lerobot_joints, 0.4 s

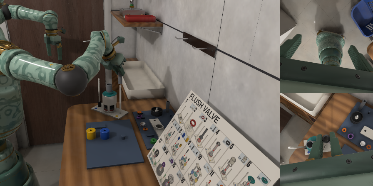R joints 77 84 -57 124 100 -81 -126, 488 -368 227, 61 11 -79, 19 -98 1, 17. L joints 122 38 -106 108 -104 100 -145, 456 162 201, 0 0 -100, 0 -100 0, 110. Torso joints 316. Base. Camera -232 -1150 594, 68 61 -40, 68 -73 3
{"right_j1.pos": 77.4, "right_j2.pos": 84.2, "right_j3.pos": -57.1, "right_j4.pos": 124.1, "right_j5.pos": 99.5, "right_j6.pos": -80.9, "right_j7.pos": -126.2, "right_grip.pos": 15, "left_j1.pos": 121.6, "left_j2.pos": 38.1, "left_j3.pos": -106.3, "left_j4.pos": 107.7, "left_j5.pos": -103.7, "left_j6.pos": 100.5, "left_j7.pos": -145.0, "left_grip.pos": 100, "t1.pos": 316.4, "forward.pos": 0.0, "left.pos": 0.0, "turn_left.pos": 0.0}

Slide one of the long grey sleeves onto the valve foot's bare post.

{"right_j1.pos": 76.7, "right_j2.pos": 83.9, "right_j3.pos": -57.5, "right_j4.pos": 123.9, "right_j5.pos": 98.8, "right_j6.pos": -80.5, "right_j7.pos": -126.2, "right_grip.pos": 10, "left_j1.pos": 121.6, "left_j2.pos": 38.1, "left_j3.pos": -106.3, "left_j4.pos": 107.8, "left_j5.pos": -103.7, "left_j6.pos": 100.5, "left_j7.pos": -145.0, "left_grip.pos": 100, "t1.pos": 316.4, "forward.pos": -0.1, "left.pos": -0.1, "turn_left.pos": 0.0}
